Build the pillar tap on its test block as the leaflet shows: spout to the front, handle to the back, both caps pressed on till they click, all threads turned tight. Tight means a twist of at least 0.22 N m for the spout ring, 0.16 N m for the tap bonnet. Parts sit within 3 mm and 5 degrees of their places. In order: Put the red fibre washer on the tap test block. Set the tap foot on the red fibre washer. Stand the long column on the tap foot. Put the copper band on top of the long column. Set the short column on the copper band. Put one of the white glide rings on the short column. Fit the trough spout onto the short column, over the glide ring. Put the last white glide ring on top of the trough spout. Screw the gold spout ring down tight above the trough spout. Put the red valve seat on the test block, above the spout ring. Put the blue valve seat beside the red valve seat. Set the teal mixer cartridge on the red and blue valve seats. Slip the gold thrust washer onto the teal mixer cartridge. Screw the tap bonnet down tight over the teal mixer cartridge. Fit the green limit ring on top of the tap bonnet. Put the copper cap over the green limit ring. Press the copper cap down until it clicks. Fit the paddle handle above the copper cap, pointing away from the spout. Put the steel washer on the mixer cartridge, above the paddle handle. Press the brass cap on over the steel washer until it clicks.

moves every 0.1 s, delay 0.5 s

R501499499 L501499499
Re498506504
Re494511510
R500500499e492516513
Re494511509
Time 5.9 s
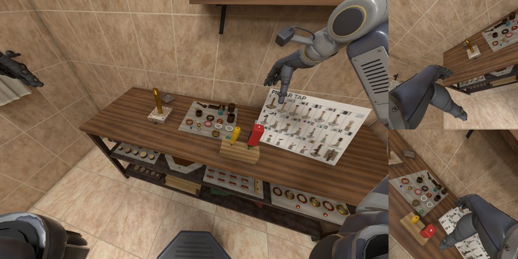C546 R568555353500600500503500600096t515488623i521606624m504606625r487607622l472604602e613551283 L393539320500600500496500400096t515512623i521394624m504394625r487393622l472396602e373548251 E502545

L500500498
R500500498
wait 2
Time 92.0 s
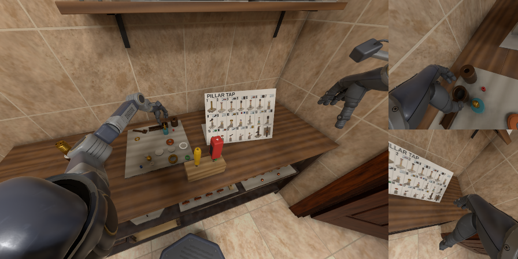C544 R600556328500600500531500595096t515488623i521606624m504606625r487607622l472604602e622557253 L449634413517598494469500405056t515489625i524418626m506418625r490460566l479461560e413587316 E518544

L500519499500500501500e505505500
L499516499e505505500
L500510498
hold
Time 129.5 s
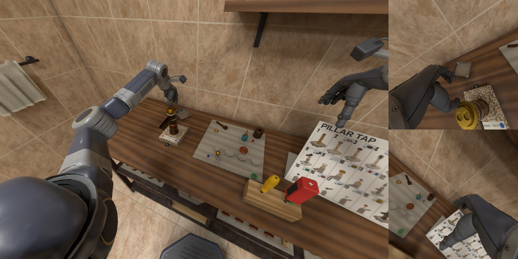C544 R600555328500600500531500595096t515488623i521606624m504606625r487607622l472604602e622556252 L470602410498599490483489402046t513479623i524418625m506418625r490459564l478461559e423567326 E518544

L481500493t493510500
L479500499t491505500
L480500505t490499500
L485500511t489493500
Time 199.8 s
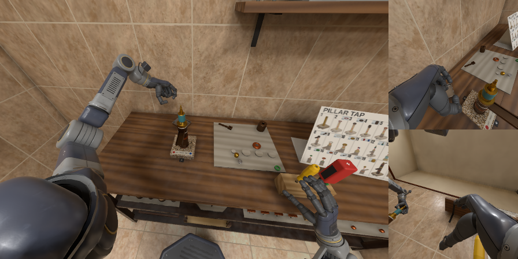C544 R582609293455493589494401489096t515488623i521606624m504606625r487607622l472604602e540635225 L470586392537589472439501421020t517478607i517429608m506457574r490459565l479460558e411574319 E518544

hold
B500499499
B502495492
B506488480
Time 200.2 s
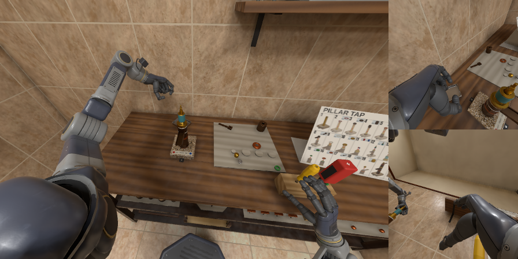C544 R582609293455493589494401489096t515488623i521606624m504606625r487607622l472604602e540635224 L466585399538589473441501419020t517478607i517429608m506457574r490460566l478461559e415570322 E518544

B510479466
B513471453
B516464443
B518459436
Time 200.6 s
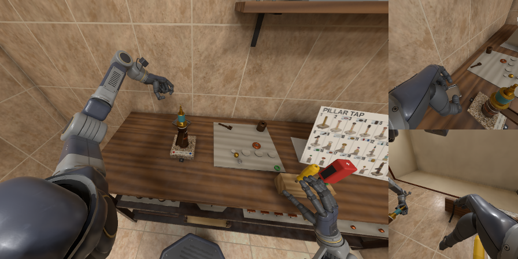C544 R582609293455493589494401489096t515488623i521606624m504606625r487607622l472604602e541635225 L466585399539588474441501419020t517478607i517429608m506457574r490460566l478461559e415570322 E518544

B519456431
B519455428
B518456429
B517459434
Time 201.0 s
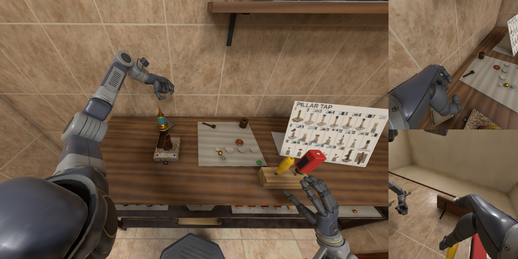C544 R583609293455493589494401489096t515488623i521606624m504606625r487607622l472604602e540635225 L467585399539588474441501419020t517478607i517429608m506457574r490460566l478461559e412570320 E518544

B515464442
B513470452
B510477463
B507486476
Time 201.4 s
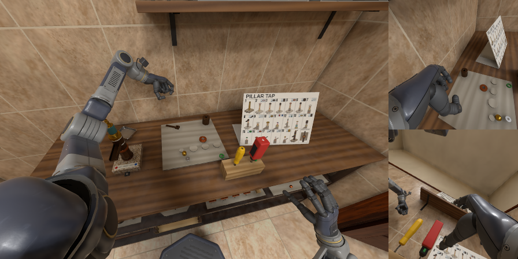C544 R582609293455493589494401489096t515488623i521606624m504606625r487607622l472604602e538635225 L466585399538588474441501419020t517478607i517429608m506457574r490460566l478461559e410570319 E518544

B503494490
hold
hold
hold
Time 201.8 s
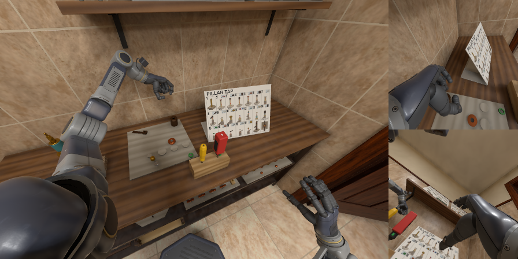C544 R582609293455493589495401489096t515488623i521606624m504606625r487607622l472604602e538635225 L466585398538589474441501419020t517478607i517429608m506457574r490460566l478461559e411570321 E518544

hold
hold
hold
hold
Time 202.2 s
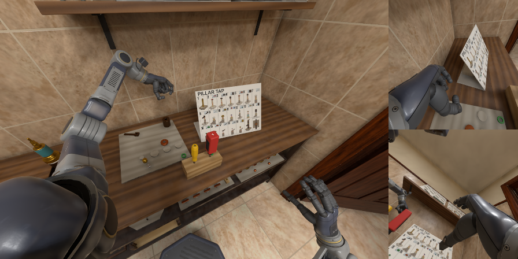C544 R582609293455493589494401489096t515488623i521606624m504606625r487607622l472604602e540635225 L466585399538589474441501419020t517478607i517429608m506457574r490460566l478461559e415570322 E518544

hold
Lt500500501i499499502m500500501
Lt501505508i500492510m499499512
Lt502517516i501479516m498490532
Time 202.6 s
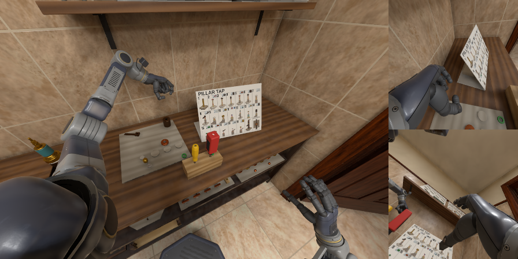C544 R582609293455493589494401489096t515488623i521606624m504606625r487607622l472604602e540635224 L466585399538588474441501419020t517478607i517429608m506457574r490460566l478461559e415570322 E518544

Lt500527515i503472513m499462546
Lt499528507i506477505m501441536
Lt497516501i506489500m502456517
Li504496499m501475501
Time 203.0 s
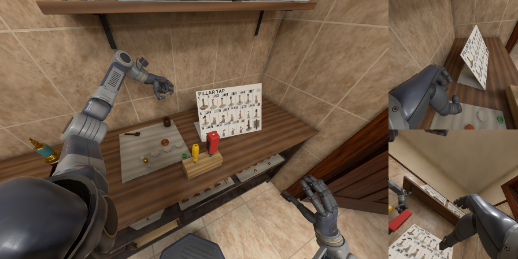C544 R582609293455493589494401489096t515488623i521606624m504606625r487607622l472604602e540635225 L466585399538588474441501419021t517478607i517428610m506457575r490460566l478461559e415570322 E518544

Lt498503500m500489500
Lm500493500
L500500499t500493501i500506501m500505500
L499504501500497502500t500485502i500515501m500512500
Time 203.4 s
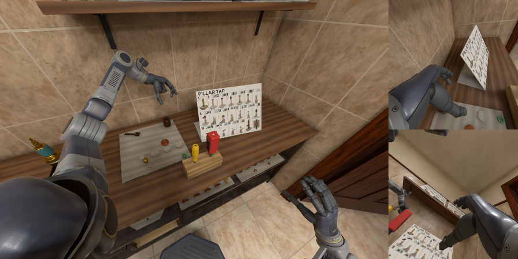C544 R582609293455493589494401489096t515488623i521606624m504606625r487607622l472604602e540635225 L466585399538588474441501419089t517508624i521396625m505410625r490460566l478461559e415570322 E518544

L498511503501493504500t500486502i500515501m500512500
L495518506501489506500i500512500m500512500
L493524509501486508500t500496500i500510500m500512500
L493527510502484509500i500504500m500505500
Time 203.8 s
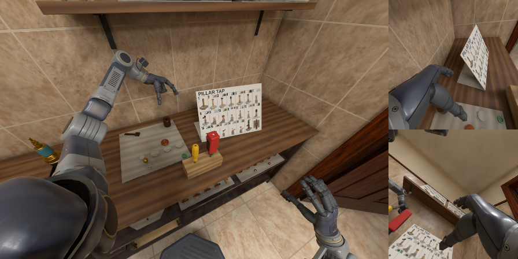C544 R582609293455493589494401489096t515488623i521606624m504606625r487607622l472604602e540635225 L466585399538588474441501419096t515512623i523394624m506394625r490460566l478461559e415570322 E518544

L493528510502484509500t500499498i500504500m500505500
L492527510502484509500t500493499e495503496
L493527510502484510500t500498500i500503500m500503500l501500500e498502498
L493527510502484510500t500499500i501500500
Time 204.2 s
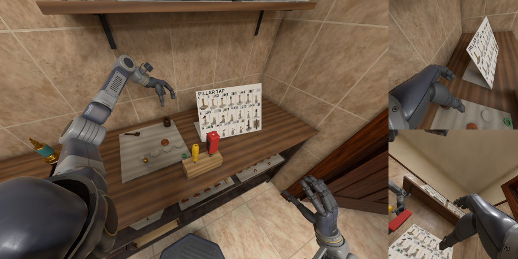C544 R582609293455493589494401489096t515488623i521606624m504606625r487607622l472604602e540635225 L464591402535591479452498412069t515496627i523412625m506411625r490460566l478461559e413572321 E518544

L494527511502484509500t500498500i500501500
L493527511502484509500t500493500i500502500m500503500r500500499l500500499
L493527511502484510500t499500500i500499500m501500500r500500501l500500501
L493527511502484510500t500499500i500499500m500499500l500500501
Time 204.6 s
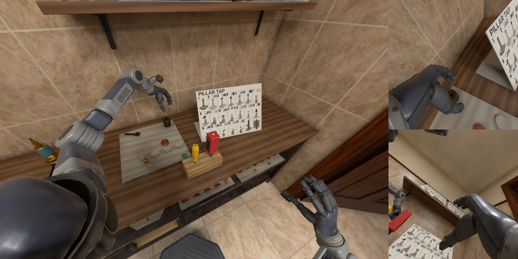C544 R582609293455493589494401489096t515488623i521606624m504606625r487607622l472604602e540635225 L460604407526596489476495403059t515492624i523418625m506417625r490460566l478461559e411576319 E518544

L494527510502484509500r500500501e515501509
L495521508501487507500
L496513505501491505500
L498507502501496503500
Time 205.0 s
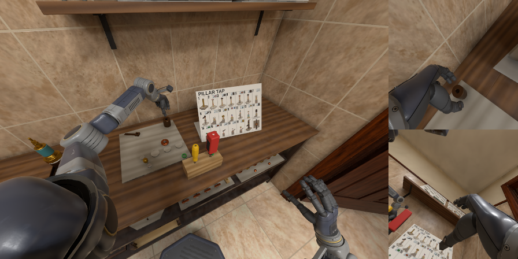C544 R582609293455493589494401489096t515488623i521606624m504606625r487607622l472604602e540635225 L457617413514599496501496400054t515488625i524419625m506419625r490460565l479461559e413578319 E518544

hold
hold
hold
hold
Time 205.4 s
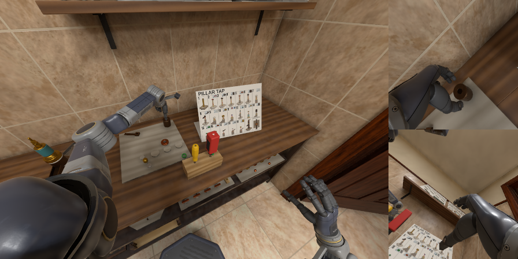C544 R582609293455493589494401489096t515488623i521606624m504606625r487607622l472604602e540635224 L454628418502600500522499403056t515489625i524418625m506418625r490460567l479461560e419578322 E518544

L501508499500499500500
L501517499
L501519499
L500516499
L500509499
